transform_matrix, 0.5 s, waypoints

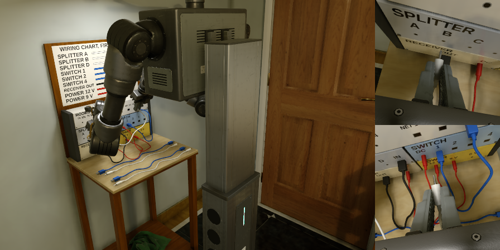R 532 -64 240, 57 0 -82, 0 -100 -1, 11. L 610 150 124, 57 0 -82, 1 -100 0, 11. Base. Camera -638 748 656, 66 -67 -35, -72 -70 -3
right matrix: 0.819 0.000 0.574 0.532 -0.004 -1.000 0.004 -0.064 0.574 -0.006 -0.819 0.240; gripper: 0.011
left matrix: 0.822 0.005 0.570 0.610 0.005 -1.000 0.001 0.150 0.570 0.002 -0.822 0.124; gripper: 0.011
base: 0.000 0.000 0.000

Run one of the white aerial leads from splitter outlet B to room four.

right matrix: 0.819 0.000 0.574 0.532 -0.003 -1.000 0.005 -0.064 0.574 -0.006 -0.819 0.240; gripper: 0.000
left matrix: 0.822 -0.004 0.570 0.621 -0.002 -1.000 -0.004 0.149 0.570 0.002 -0.822 0.124; gripper: 0.000
